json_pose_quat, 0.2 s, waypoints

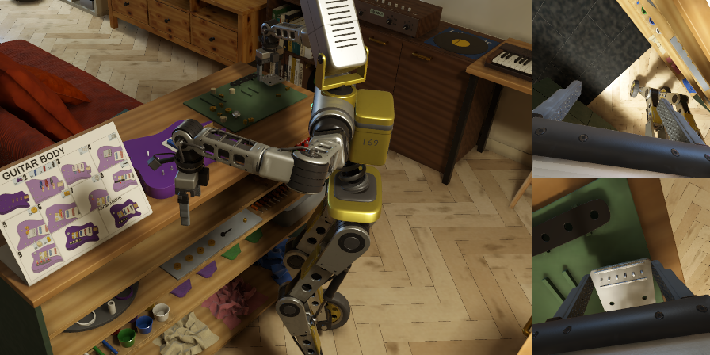R 327 -705 49, 0 0 -100, -70 -71 0, 83. L 379 431 236, 0 0 -100, 0 -100 0, 110. Base. Camera 73 1578 1189, 8 -80 -59, -99 -14 4
{"right": {"position": [0.327, -0.705, 0.049], "rotation": [0.000, -0.926, 0.379, -0.002], "gripper": 0.083}, "left": {"position": [0.379, 0.431, 0.236], "rotation": [0.000, -1.000, 0.000, 0.000], "gripper": 0.110}, "base": [0.000, 0.000, 0.000]}

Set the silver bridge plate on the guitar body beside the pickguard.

{"right": {"position": [0.350, -0.651, 0.099], "rotation": [0.002, -0.900, 0.435, 0.001], "gripper": 0.073}, "left": {"position": [0.378, 0.432, 0.236]}}
